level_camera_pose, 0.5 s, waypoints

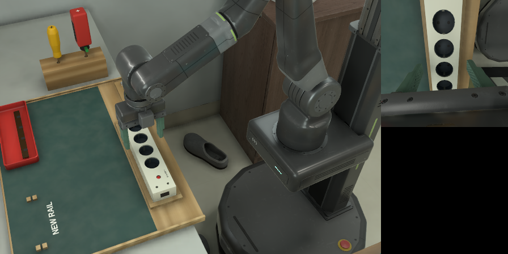R -115 828 785, 0 100 0, 89 0 45, 80. Camera 910, 0 71 71, 100 0 0
R471707446500600500589500545080

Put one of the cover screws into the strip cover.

R466704464500600500538500592020
